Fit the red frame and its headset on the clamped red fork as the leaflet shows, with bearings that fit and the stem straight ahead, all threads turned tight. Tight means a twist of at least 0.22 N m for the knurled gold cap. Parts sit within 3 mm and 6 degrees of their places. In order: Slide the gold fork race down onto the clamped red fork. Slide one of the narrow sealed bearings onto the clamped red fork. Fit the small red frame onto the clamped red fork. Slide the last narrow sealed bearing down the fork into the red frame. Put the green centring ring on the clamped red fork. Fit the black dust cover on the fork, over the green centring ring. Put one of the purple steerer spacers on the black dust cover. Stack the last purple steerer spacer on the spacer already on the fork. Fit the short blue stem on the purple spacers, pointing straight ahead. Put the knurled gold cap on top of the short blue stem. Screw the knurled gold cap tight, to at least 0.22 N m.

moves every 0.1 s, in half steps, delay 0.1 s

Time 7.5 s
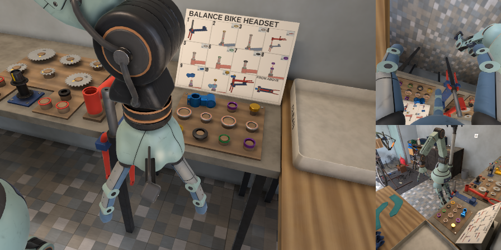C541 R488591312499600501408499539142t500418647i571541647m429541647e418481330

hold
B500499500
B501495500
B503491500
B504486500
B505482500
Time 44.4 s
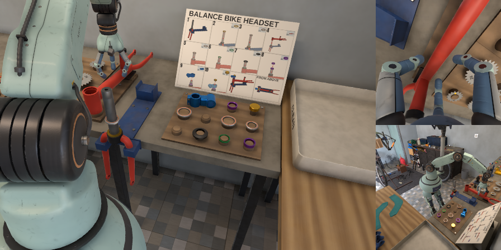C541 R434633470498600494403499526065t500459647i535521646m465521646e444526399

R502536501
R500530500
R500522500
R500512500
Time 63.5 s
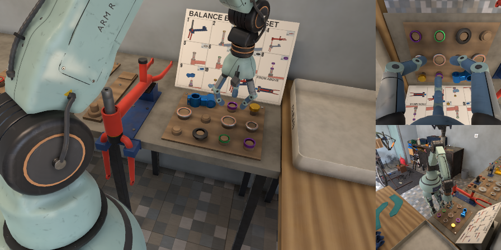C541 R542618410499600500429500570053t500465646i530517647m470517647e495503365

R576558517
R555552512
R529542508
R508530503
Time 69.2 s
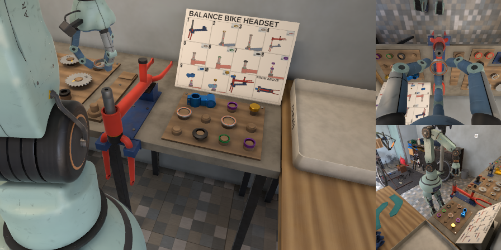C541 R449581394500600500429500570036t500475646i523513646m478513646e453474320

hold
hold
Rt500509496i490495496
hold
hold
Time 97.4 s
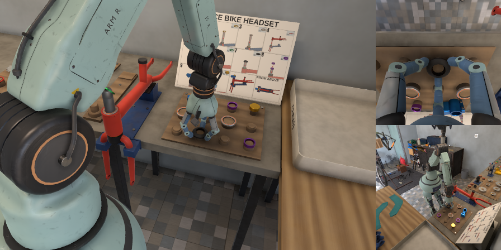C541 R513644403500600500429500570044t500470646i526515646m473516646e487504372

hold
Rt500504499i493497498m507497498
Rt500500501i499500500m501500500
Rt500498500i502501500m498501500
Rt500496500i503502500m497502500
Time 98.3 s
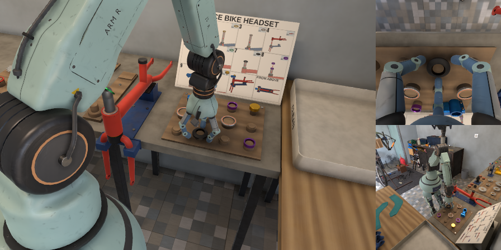C541 R513643403500600500429500570062t500461646i534519646m466520646e487504372

hold
hold
R500480500t500502500i497499500m503498500
R498456499t500506499i492496499m507495499
R482426496500502500500t500502500i497499500m502498500
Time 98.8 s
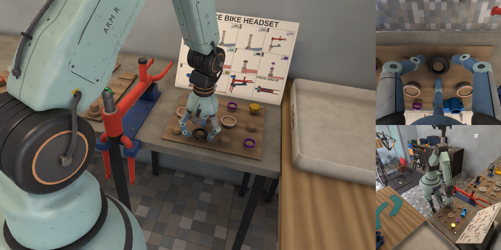C541 R513639403500600500429500570056t500463646i531518646m469518646e486501370

R464406494499506502500i501500500m499500500
R442400491499510502500
R426406488500514500500
R414416486500518500500
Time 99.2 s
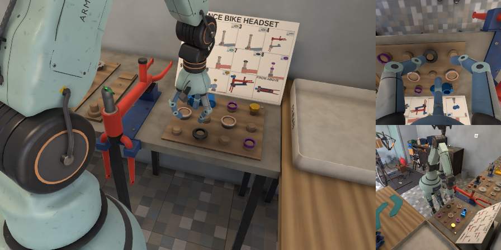C541 R502618401500600501434500575057t500463646i532518646m468518646e472487357

R408422484499522502500
R404426485499524502500
R400430483499526502500
R396436484499526504500
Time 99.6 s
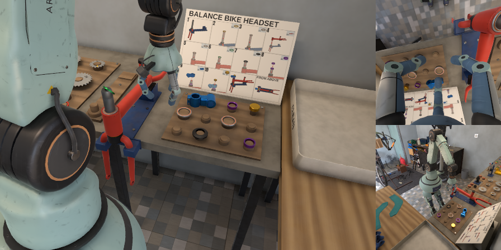C541 R481602398501600501449500586057t500463646i532518646m468518646e458478340

R396438484499522504500
R396442484499518502500
R398450484499514502500
R410466486499510504500
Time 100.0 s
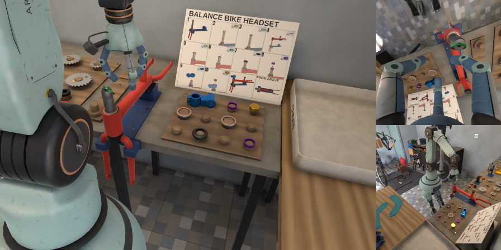C541 R458589395501600500462500592057t500463646i532518646m468518646e453475325

R432484490499506504500
R461504495
R488518498499502502500
R497516501
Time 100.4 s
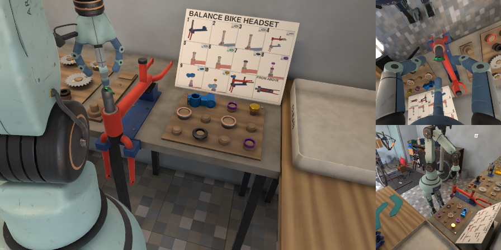C541 R449589394500600500465500594057t500463646i532518646m468518646e453475324

R499506502
hold
hold
hold
R500518500
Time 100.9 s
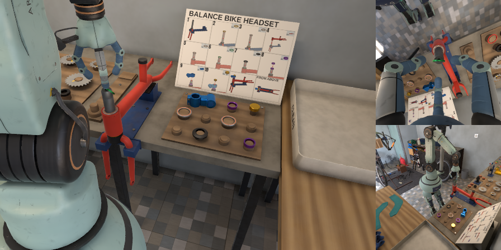C541 R449590394500600500465500594057t500463646i532518646m468518646e453475325

R500538500
R499554502
R499562502
R499566502
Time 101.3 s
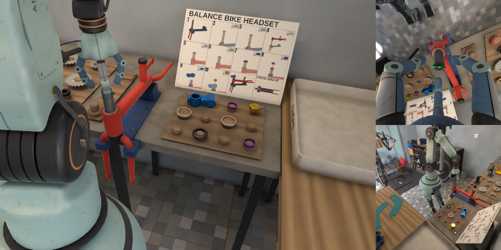C541 R449599394500600500465500594057t500463646i532518646m468518646e453475330

R499562502
R499550502
R500534500
R500516500
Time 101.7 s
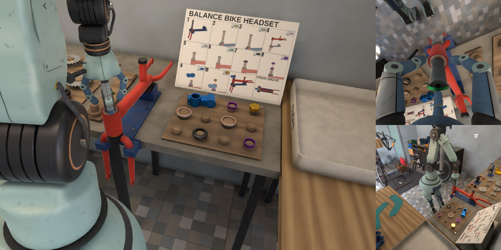C541 R449611394500600499465500594057t500463646i532518646m468518646e453478342

hold
hold
Rt500505500i495498500m504498500
Rt500511500i490495500m510495500
Rt500511500i490495500m510495500
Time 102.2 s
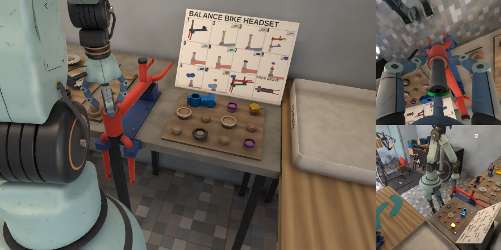C541 R449612394500600500465500594052t500466646i530517646m470517646e453479344

Rt500501500i498499500m502499500
Rt500504498i495497498m505497498
Rt500501500i499499500m501499500
Rt500505499i495497499m505497499
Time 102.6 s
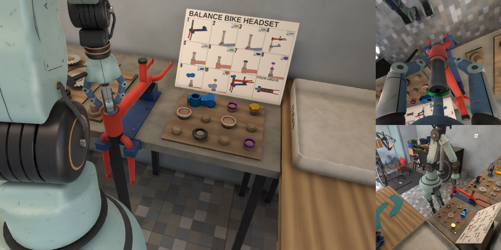C541 R449612394500600500465500594038t500473646i523514646m477514646e453479344

hold
Rt500501501i499499501m501499501
Rt500501500i499499500m501499500
Rt500502500i497498499m504498499
Rt500500501i501501501m499500501
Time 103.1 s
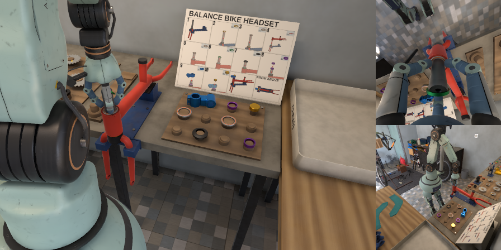C541 R449612394500600500465500594027t500478646i518510645m481511646e453479344

R500498500t500499501i502501501m499501501
R500486500m498501501
R500476500m499501500
R499476497
R500480500
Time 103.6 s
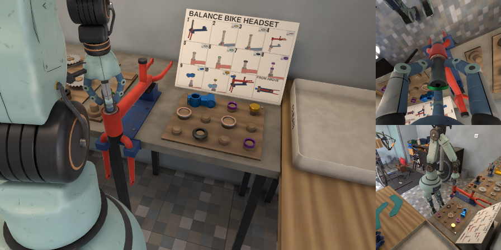C541 R449609394500600500465500594031t500477647i520512646m479512647e453477340

R500484500
R500486500
R500486500
R500486500
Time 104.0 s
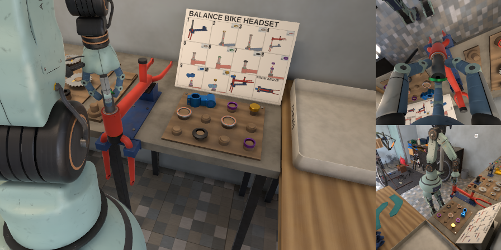C541 R449605394500600500465500594031t500477647i520512646m479512646e453477337

R500488500
R500488500
hold
R500498500m501499500
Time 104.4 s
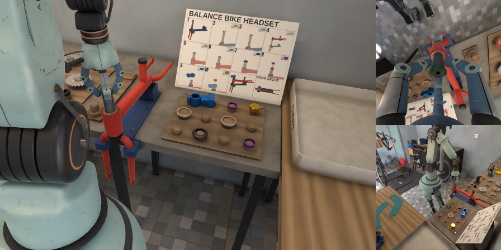C541 R449602394500600500465500594031t500477647i520512646m479512647e453476335

hold
hold
R502498501
hold
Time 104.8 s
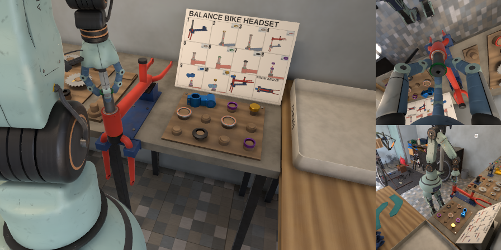C541 R449602394500600500465500594031t500477647i520512646m479512647e453476335

R502496501
R502496501
hold
hold
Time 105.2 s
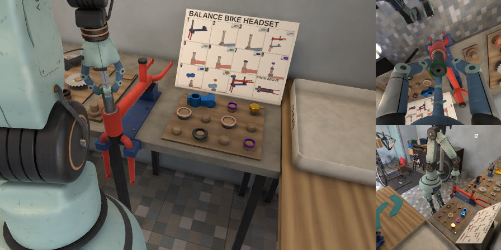C541 R449601394500600500465500594030t500477647i520512646m480512647e453476334

hold
R500504500
R500508500
R500508500
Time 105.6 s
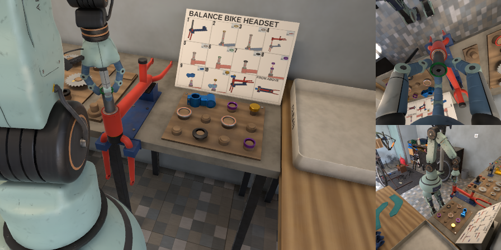C541 R449602394500600500465500594030t500477647i520512646m480512647e453476335

R500510500
R500512500
R500512500
R500518500
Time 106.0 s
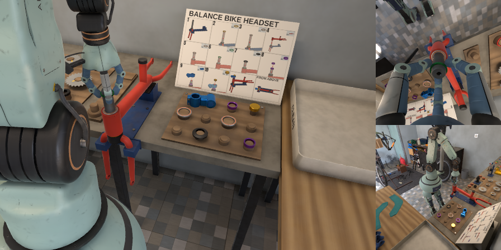C541 R449604394500600500465500594030t500477647i520512646m480512647e453477337

R500526500
R500530500
R500530500
R500524500
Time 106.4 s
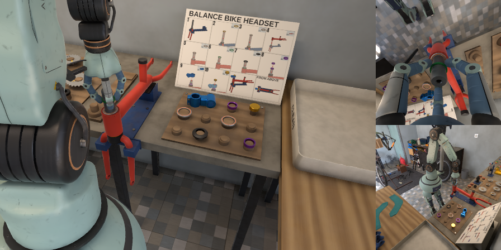C541 R449610394500600500465500594030t500477647i520512646m480512647e453478343

R500520500
R500512500
hold
hold
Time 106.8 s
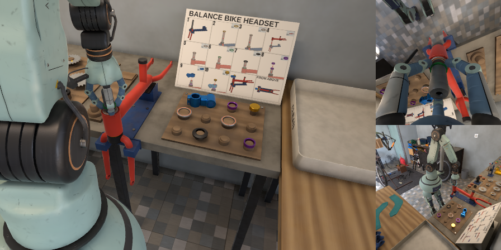C541 R449614394500600500465500594030t500477647i520512646m480512647e453479346

Rt500494500i505503500m495503500
Rt500491500i507504500m493504500
hold
hold
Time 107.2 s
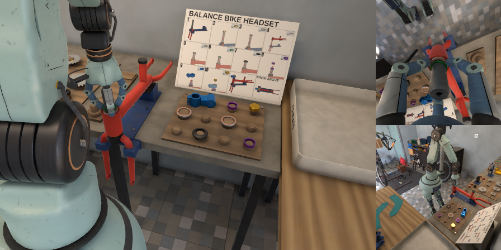C541 R449614394500600500465500594042t500470647i525514646m475514647e453479346

Rm498501500
hold
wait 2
R500480500
R500454500
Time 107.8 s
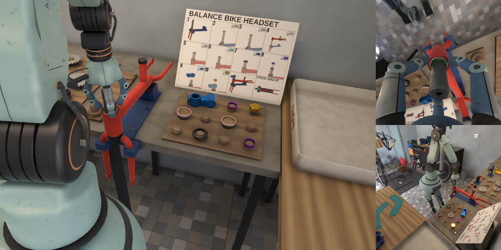C541 R449613394500600500465500594047t500468647i527516646m472516647e453479344

R500426500
R502406501t500494500i505503500m495503500
R515416501500498500500t500493500i507504500m494504500
R532440505500496500500t500494500
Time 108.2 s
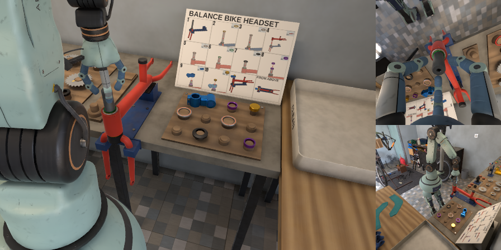C541 R450596394500600500465499594053t500465647i530517647m470517647e453475328

R566474512500494500500m497502500
R597504518499490497500
R613526521499486497500
R614540519499482497500
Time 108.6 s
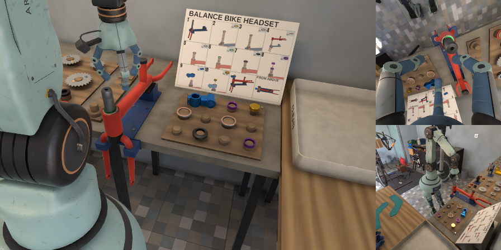C541 R463592396499600500460499592062t500461647i534520647m466520647e453475329

R614550517501476498500
R610558518501474498500
R606566519501474498500
R602572517501474496500
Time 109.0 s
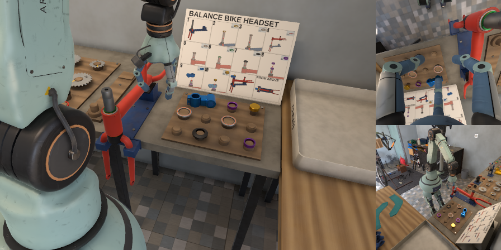C541 R490603400499600500443499582063t500460647i534520647m466520647e464481347

R592578514499478496500
R582586513499482497500
R561590512501486498500
R542588508501490498500
